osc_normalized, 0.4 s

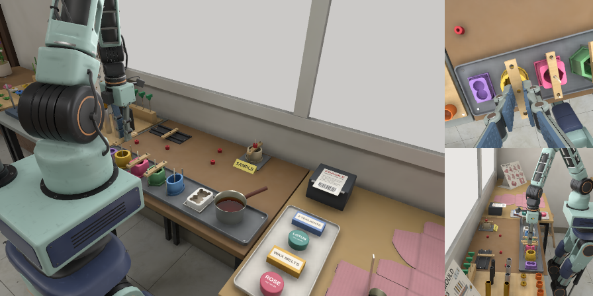R 344 260 130, 0 -1 -100, 1 -100 1, 15. Base. Camera -229 -519 634, 72 47 -52, 56 -83 3

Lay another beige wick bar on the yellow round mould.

[-0.039, 0.042, -0.022, 0.000, 0.001, -0.015, 0.88, 0.000, 0.000, 0.000]
